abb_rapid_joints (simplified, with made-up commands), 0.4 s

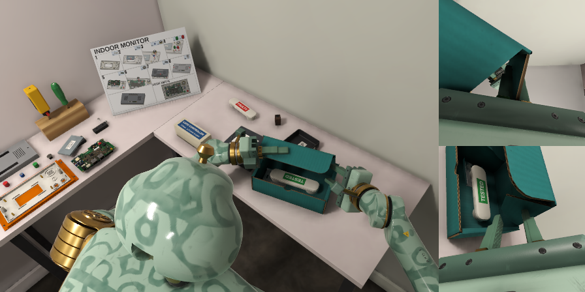R joints 54 45 -48 106 -125 43 -83, 604 -113 131, 59 69 -42, 56 3 83, 34. L joints 42 24 -31 97 -85 42 5, 582 23 188, 39 -92 8, -23 -1 97, 2. Torso joints 254. Base. Camera 2 -180 891, 55 40 -74, 49 -86 -11
T_ROB_R: MoveAbsJ [54.4,44.7,-48.4,106.2,-125.5,43.2,-82.9], v10, fine, tool0;
T_ROB_R: g_MoveTo 33.7;
T_ROB_L: MoveAbsJ [41.7,23.8,-31.1,97.0,-85.1,42.0,4.9], v10, fine, tool0;
T_ROB_L: g_MoveTo 2.0;
Set_torso [253.6];
Set_base [0.0,0.0,0.0];

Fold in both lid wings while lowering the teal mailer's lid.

T_ROB_R: MoveAbsJ [66.5,42.6,-51.2,98.7,-121.7,56.2,-84.2], v150, fine, tool0;
T_ROB_R: g_MoveTo 34.0;
T_ROB_L: MoveAbsJ [35.6,24.0,-30.5,99.1,-82.8,42.3,-1.6], v150, fine, tool0;
T_ROB_L: g_MoveTo 0.0;
Set_base [0.1,0.0,0.0];
